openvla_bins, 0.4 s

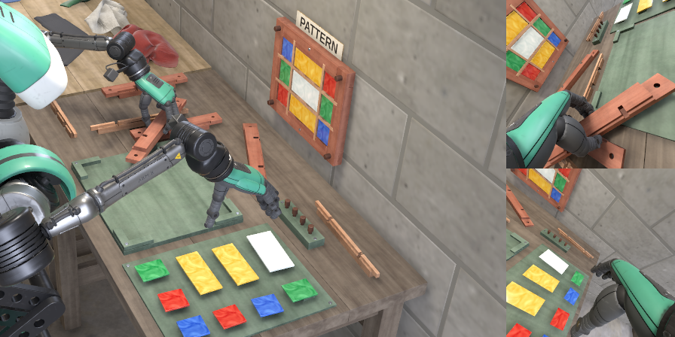R -27 84 1515, -7 82 57, 88 -22 43, 96, tips 15 -12 123, 21 106 124, 4 106 125, -13 107 122, -28 104 102. L -240 -109 2086, -7 82 57, -95 -22 20, 32, tips 15 -22 124, 23 -69 126, 7 -69 125, -10 -42 56, -22 -41 51. Base. Camera 1159, 7 -82 -57

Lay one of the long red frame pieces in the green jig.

128 128 128 128 128 128 255 128 128 128 128 128 128 128 128 128 128 128 128 128 128 128 157 156 90 132 82 96 47 128 128 128 128 128 128 128 128 128 128 128 128 128 128 128 128 128 128
